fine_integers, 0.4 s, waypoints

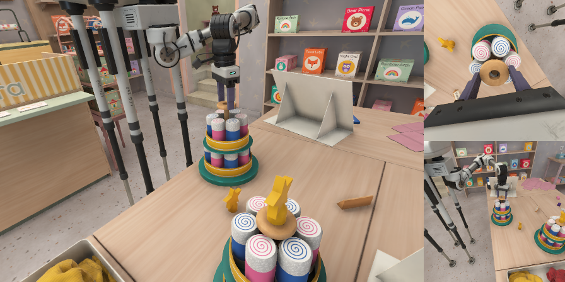R 602 -79 1024, 0 0 -100, -87 49 0, 62. Base. Camera 1027 -643 1274, -58 66 -49, 77 63 -6
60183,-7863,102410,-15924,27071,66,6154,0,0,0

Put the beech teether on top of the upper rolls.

60280,-7769,99513,-15916,27063,61,5168,-10,-15,1
